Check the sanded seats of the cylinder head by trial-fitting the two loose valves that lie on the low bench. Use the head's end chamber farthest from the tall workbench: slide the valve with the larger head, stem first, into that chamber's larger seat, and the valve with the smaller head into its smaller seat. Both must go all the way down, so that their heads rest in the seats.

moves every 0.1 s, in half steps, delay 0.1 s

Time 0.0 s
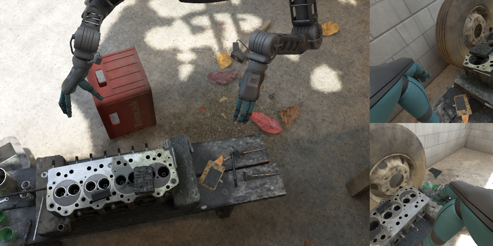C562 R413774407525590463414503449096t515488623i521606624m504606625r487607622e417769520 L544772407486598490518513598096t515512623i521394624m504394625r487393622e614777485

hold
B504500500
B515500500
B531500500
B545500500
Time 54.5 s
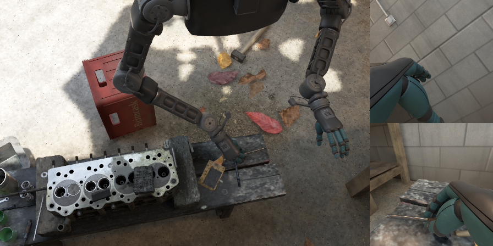C562 R560857398559580510528491404003t515538624i524556626m506555624r490542559e449774437 L621792376519571432481570568096t515512623i521394624m504394625r487393622e640761510

Rt501502500r500500502
Rt501503499
R500498500t501504499i500497499m500499500
R499490498
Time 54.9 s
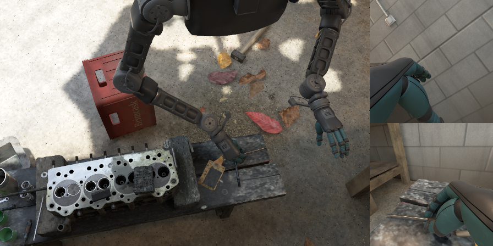C562 R560857398559580510528491404003t515538624i524556626m506555625r490542561e449774437 L621792376519571432481570568096t515512623i521394624m504394625r487393622e640761510

R497478497
R493458498r500500499
R490438497
R490426497t500502499i499498499
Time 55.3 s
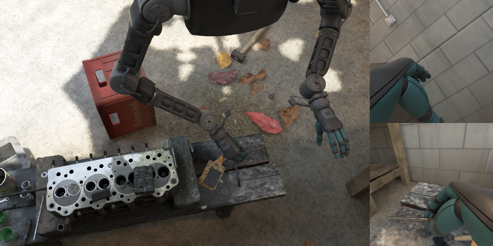C562 R559849397559580510528491404003t515538624i524556626m506555625r490542561e444771433 L621792376519571432481570568096t515512623i521394624m504394625r487393622e640761510

R490428497r500499501
R493452498
Rt501504499
Rt502506498i499497499m500498499
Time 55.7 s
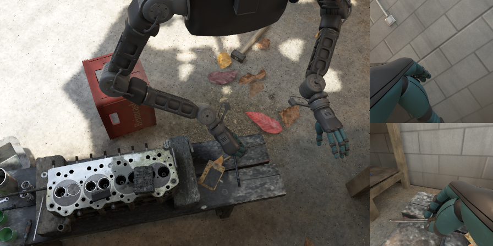C562 R557839397559580510528491404003t514537624i524556625m506554625r490541561e439767429 L621792376519571432481570568096t515512623i521394624m504394625r487393622e640761510

Rt502507498i499496499r500501498
hold
R497488486499500496500r500501497
R491470465495502491500
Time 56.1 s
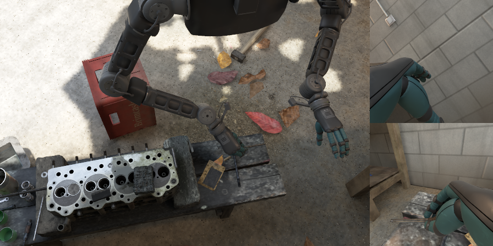C562 R557839396559580510528491404002t515538624i523556625m506554624r490542559e439767429 L621792376519571432481570568096t515512623i521394624m504394625r487393622e640761510

R484450442488504485500t501505499
R481436428484506480500
R474430420483506479500i500497499
R469428420481504479500t502504499m500499500
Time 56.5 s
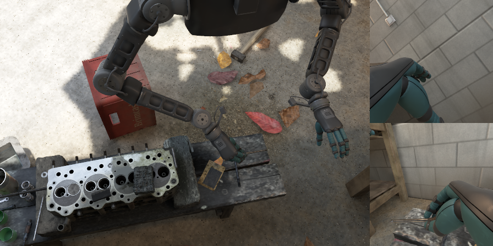C562 R553826382569573500523479405002t515538624i524556625m506554624r490542558e434764430 L621792376519571432481570568096t515512623i521394624m504394625r487393622e640761510

R460428423481502484500t502503499i500498499r500500501
R452430426480502486500t501502500r500500502e474488527
R443430430479500489500t501502500m499500500r500499503e475488535
R437434436478500493500t501502500i500499500e475490540
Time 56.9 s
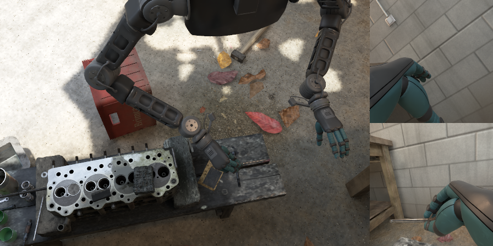C562 R544812367575565490519463409003t515537625i524555625m506554625r490542560e428761435 L621792376519571432481570568096t515512623i521394624m504394625r487393622e640761510

R430436441480498497500t501501499r500499502e475488540
R425438445479496502500r500500502e479492545
R417440451481496505500m501500500r500500502e479488545
R413444457480496510500t500502500
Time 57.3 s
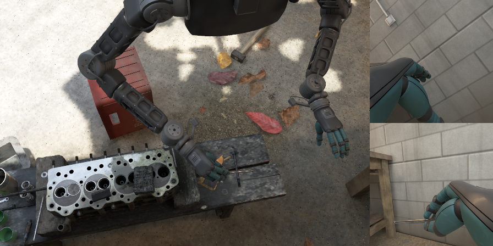C562 R529799355575564483522451415003t516537624i524555625m506555625r490541563e423758442 L621792376519571432481570568096t515512623i521394624m504394625r487393622e640761510

R408448461482496515500t500504499i499498499m500499499
R405450466484496519500t500505499m500498499r500500498
R400454470487496522500t500504499
R398458475488496524500i500499500
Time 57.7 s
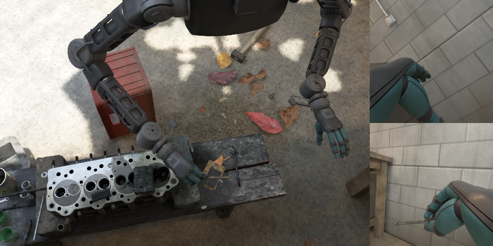C562 R512791349568569478529446421002t515538624i523554625m506555625r490541562e417752445 L621792376519571432481570568096t515512623i521394624m504394625r487393622e640761510

R397460482491498527500t500503499e442412501
R398462486493500531500
R399464488495500532500t500502500
R404466490497502531500t500501500i499500500m500499500e459394499
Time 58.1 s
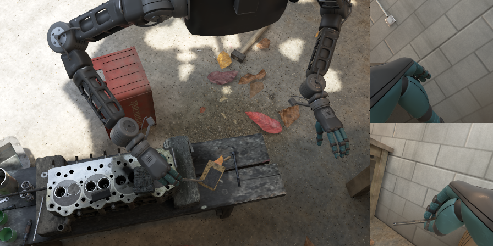C562 R487783345551582474542449425002t515537624i524554625m506555625r490541561e403730445 L621792376519571432481570568096t515512623i521394624m504394625r487393622e640761510

R407466493498504533500r500500501e470412512
R411462496498504535500i500501500r500500502e485452534
R404460496498506535500m500500499e500502560
R396458497500510534500t500501500r500500502e514542570
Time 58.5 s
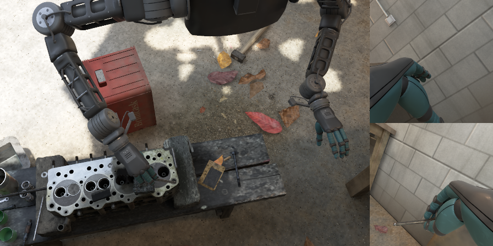C562 R467775344530591472551459424003t515537625i523555625m507555625r490541563e399719452 L621792376519571432481570568096t515512623i521394624m504394625r487393622e640761510

R392462499498512535500e524562568
R391472501496510534500i500499500m500499500e531568559
R393486505494506530500e526548546
R391502508491502527500e524536540
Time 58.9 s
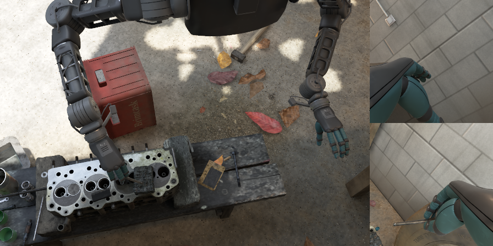C562 R444770344507595469554470421004t515537625i524555625m507556625r490541564e405731464 L621792376519571432481570568096t515512623i521394624m504394625r487393622e640761510

R390512508488500524500e528538539
R390522510486498520500r500500501e528536534
R393530511486496518500e522526530
R393534511484496519500e518520523
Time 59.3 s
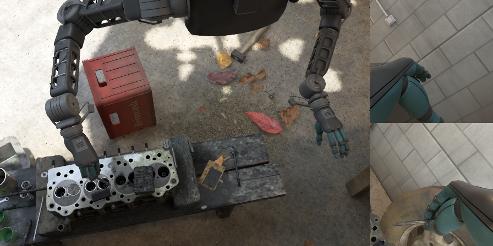C562 R421774346493592461559472424004t515537625i524555625m507556625r490541565e410738471 L621792376519571432481570568096t515512623i521394624m504394625r487393622e640761510

R393536511484496519500
R395540512485496521500
R400542513485496521500
R411544513484496519500
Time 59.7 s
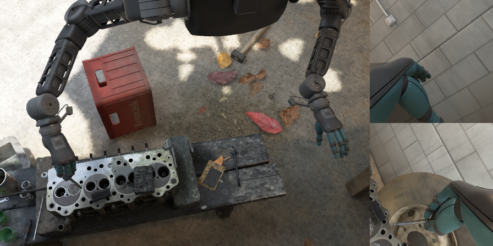C562 R400782349483585451565472429004t515537625i524555625m507556625r490541565e414744473 L621792376519571432481570568096t515512623i521394624m504394625r487393622e640761510

R423540511487496516500
R439534509490496513500e513520491
R453524505492498512500
R465518505495500508500
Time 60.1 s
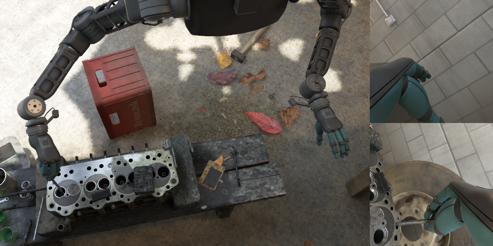C562 R388789351477580444569473433004t515537625i524555625m507556625r490541565e417748472 L621792376519571432481570568096t515512623i521394624m504394625r487393622e640761510

R476514505496500506500
R488508502
hold
hold
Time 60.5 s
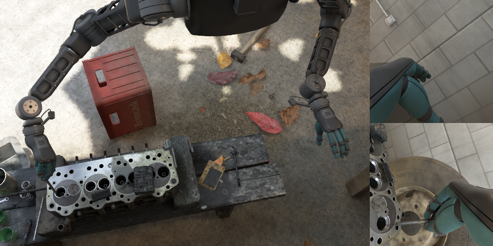C562 R384791351475578442570474434004t515537625i524555625m507556625r490541565e418750471 L621792376519571432481570568096t515512623i521394624m504394625r487393622e640761510

hold
hold
R500508500505498496500
R500518500508498493500
R500528500507498491500
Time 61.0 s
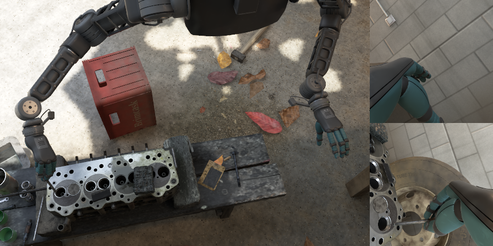C562 R384792351476579444570474434004t515537625i524555625m507556625r490541565e418750470 L621792376519571432481570568096t515512623i521394624m504394625r487393622e640761510

R500536500507498491500
R502538499
R500534500
R500530500
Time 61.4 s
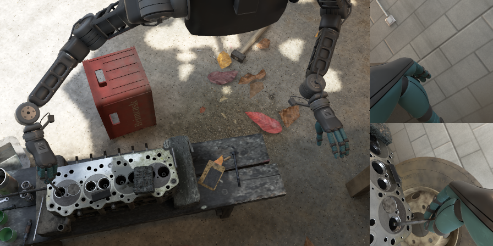C562 R384800351481582447570473433004t515537625i524555625m507556625r490541565e418752466 L621792376519571432481570568096t515512623i521394624m504394625r487393622e640761510

R500520500
R500510500
hold
hold
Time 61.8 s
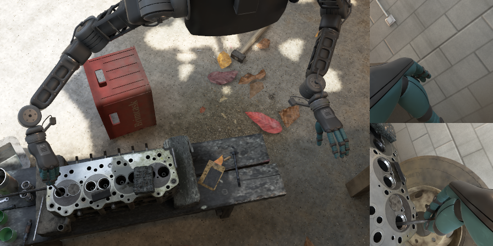C562 R384803351481582447570473433004t515537625i524555625m507556625r490541565e419753466 L621792376519571432481570568096t515512623i521394624m504394625r487393622e640761510

hold
R499500498503498497500
R499500496
R500500496
R501502497502500499500
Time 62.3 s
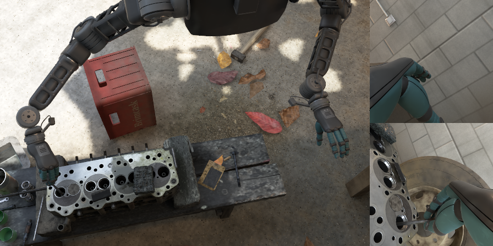C562 R384803351483583448570473434004t515537625i524555625m507556625r490541565e418752464 L621792376519571432481570568096t515512623i521394624m504394625r487393622e640761510

hold
hold
hold
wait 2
R503502501498500501500
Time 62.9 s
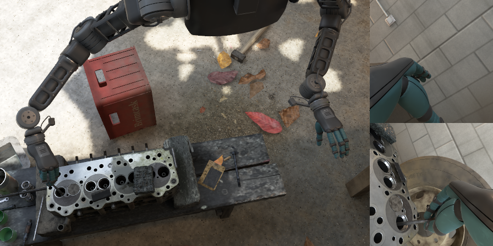C562 R384804351483584448570473433004t515537625i524555625m507556625r490541565e418752464 L621792376519571432481570568096t515512623i521394624m504394625r487393622e640761510

R503504501
R501506502
R498506501501500502500
hold
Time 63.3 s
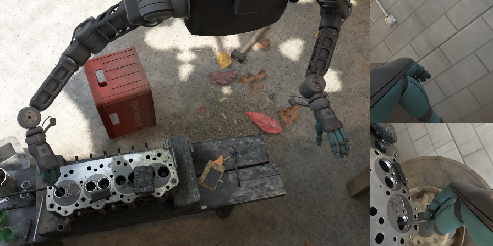C562 R384804351482583448570473434003t515537625i524555625m507556625r490541565e419753464 L621792376519571432481570568096t515512623i521394624m504394625r487393622e640761510

R497504503
R496502506e497494503
R494502507e497494503
R495500504e496496501
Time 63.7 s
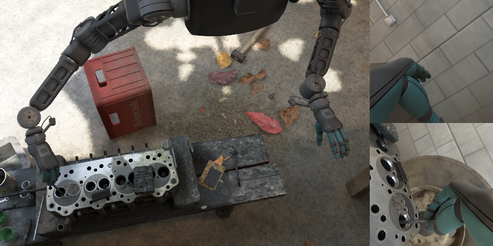C562 R384805352482583448570474434003t515537625i524555625m507556625r490541565e418752465 L621792376519571432481570568096t515512623i521394624m504394625r487393622e640761510

R496500501
R503498497504500505500
R511500489511500511500
R518500485514500514500
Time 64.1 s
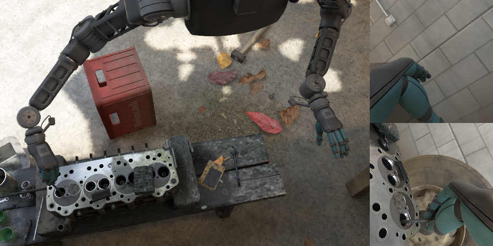C562 R384805352479584450571478433003t516537625i524555625m507556625r490541565e417751465 L621792376519571432481570568096t515512623i521394624m504394625r487393622e640761510

R520502484514500514500
R518502485512500515500
R516504485511500513500
R513506489507500508500
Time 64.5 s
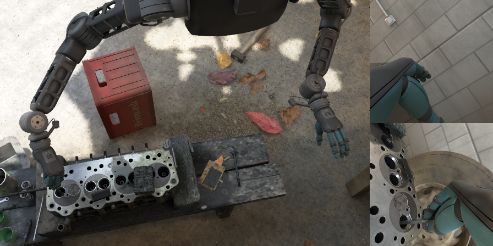C562 R387806349471586458572491431003t515537625i524555625m507556625r490541565e413746464 L621792376519571432481570568096t515512623i521394624m504394625r487393622e640761510

R510506492504500505500
R505506496
hold
hold
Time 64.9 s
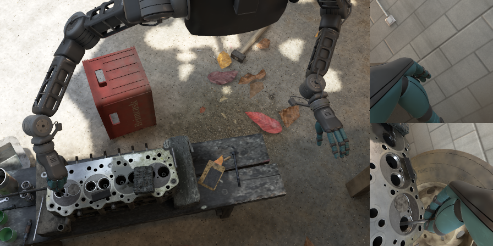C562 R388807347469586460572494431003t515537625i524555625m507556625r490541565e412745463 L621792376519571432481570568096t515512623i521394624m504394625r487393622e640761510

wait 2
R500512500t499500500
R500524500t499500500m499500500
R500532500t500499500i500501500m500501500
R500530500t500497500i500504500m500504500
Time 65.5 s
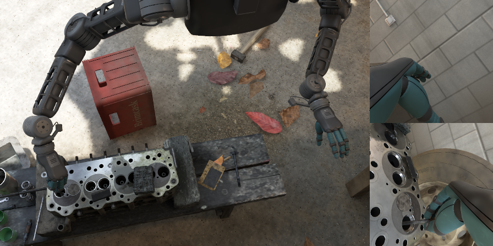C562 R388810347469586460572494431004t515536625i524555625m506556625r490541565e414747462 L621792376519571432481570568096t515512623i521394624m504394625r487393622e640761510

R498532501t500495500i500506500m501505500
R498532501t500492499i500508500m500509500
R498526501t500494499m500506500r500500501
R500518500t500498500e502504495
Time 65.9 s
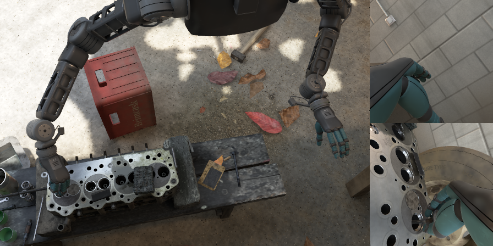C562 R388816347469586460572494431018t515530625i524562625m507564625r490541565e416750460 L621792376519571432481570568096t515512623i521394624m504394625r487393622e640761510

R500510500e499500498
Rt500501500e497498499
hold
R500500500m499499500
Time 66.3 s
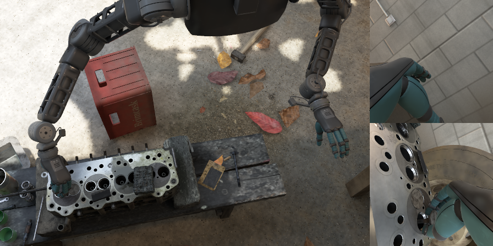C562 R388818348469586460572494431021t515529625i524564625m507566626r490541566e415750460 L621792376519571432481570568096t515512623i521394624m504394625r487393622e640761510

Rm499498499
Rt500488500i500512500m499512499
Rt500485500i500515500m500516499
Rm500517499
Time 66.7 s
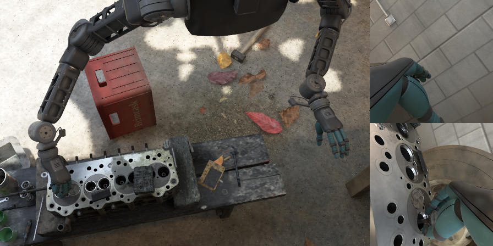C562 R388818348469586460572494431034t515523625i524571625m506572625r490541566e415750460 L621792376519571432481570568096t515512623i521394624m504394625r487393622e640761510

Rm500506500
Rm500499501
hold
hold
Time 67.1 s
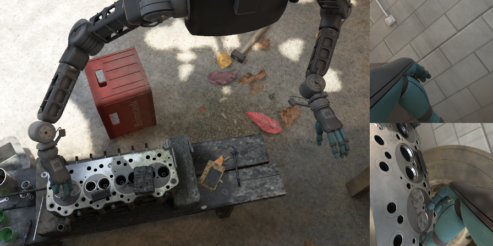C562 R388818348469586460572494431051t515514624i524579625m506581625r490541566e415750460 L621792376519571432481570568096t515512623i521394624m504394625r487393622e640761510

Rm501499500
R500488500
R500464500
R501438508499500498500
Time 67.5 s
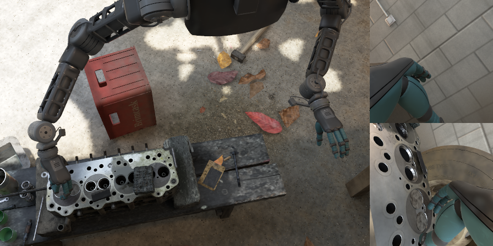C562 R388817348469586460572494431051t515514624i524579625m507580625r490541566e415750460 L621792376519571432481570568096t515512623i521394624m504394625r487393622e640761510

R503418520497500497500
R508416542492500497500
R511424568486500497500
R514440591481500496500e542500604
